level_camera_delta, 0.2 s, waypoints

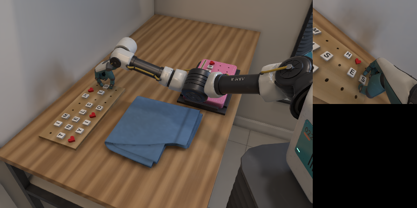R -221 683 923, -1 100 1, -93 -1 38, 18, tips 15 24 124, 15 70 125, 6 44 74, -10 40 66, -22 39 60. Base. Camera 710, 0 65 76, 100 0 0

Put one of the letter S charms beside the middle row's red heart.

R500501500500500500494t500503501i500495500m500500500r500500500l500500500 B500500500
